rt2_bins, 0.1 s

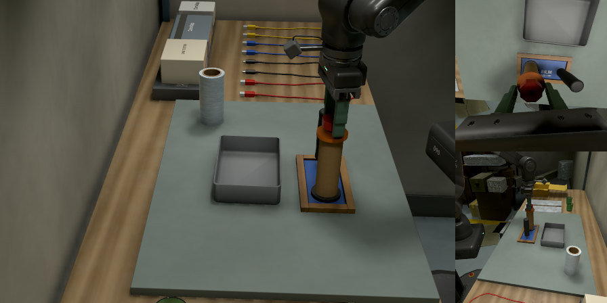R 482 56 188, 0 0 -100, -10 -99 0, 53. Camera 914 1024 755, -20 -83 -52, -97 23 1

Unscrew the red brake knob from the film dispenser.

0 128 128 128 128 128 93 132
